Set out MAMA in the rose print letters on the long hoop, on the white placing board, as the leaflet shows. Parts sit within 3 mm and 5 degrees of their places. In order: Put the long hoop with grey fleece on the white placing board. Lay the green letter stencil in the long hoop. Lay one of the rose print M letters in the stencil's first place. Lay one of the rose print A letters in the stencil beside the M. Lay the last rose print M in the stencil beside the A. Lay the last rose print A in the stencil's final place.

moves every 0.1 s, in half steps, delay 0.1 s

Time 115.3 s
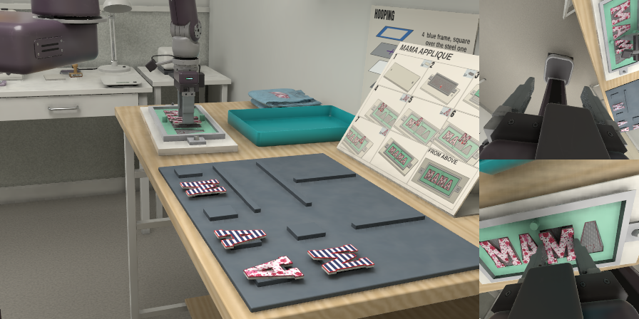C519 R469589588500600500527500404055e457467563 L391518582500600500595500469094e353419543

hold
hold
hold
R499498496
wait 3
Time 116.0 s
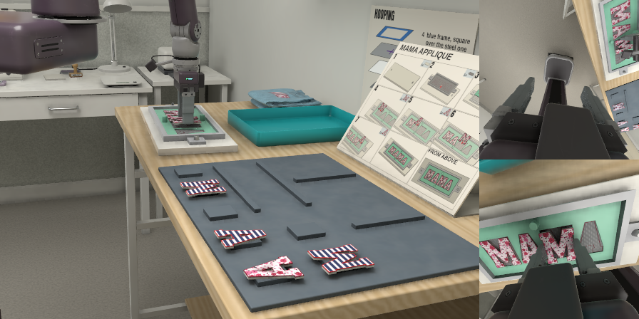C519 R469589587500600500527500404055e457467563 L391518582500600500595500469094e353419543

R498500501
R500502500
R499504498
R499506498
R498508499
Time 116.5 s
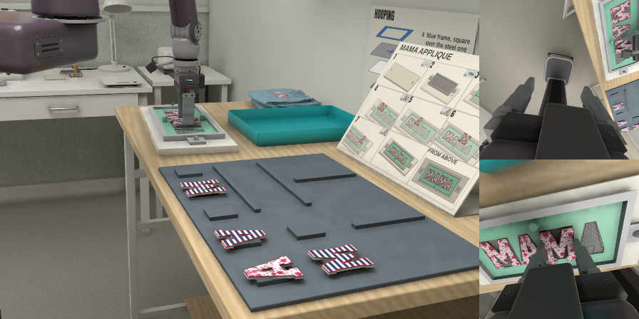C519 R469590587500600500527500404055e457468563 L391518582500600500595500469094e353419543

R498508499
hold
hold
hold
